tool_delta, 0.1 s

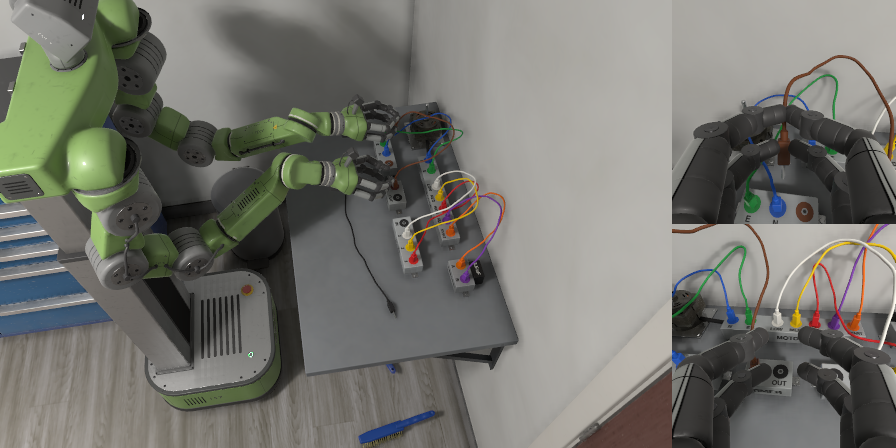R 58 1112 893, 88 42 21, 23 -1 -97, 24, tips 18 -20 147, 18 20 146, -18 20 147, -18 -20 147. L 90 1071 1053, 92 27 29, 28 8 -96, 0, tips 18 6 143, 18 -5 142, -18 -11 146, -18 12 146. Base. Camera 1246, -5 82 56, 100 6 0

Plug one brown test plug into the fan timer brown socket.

R518525492497482503501t500500500i500500500m500500500r500500500 L464525506500500499505t500507502i500492503m500504499r500495498 B500500500
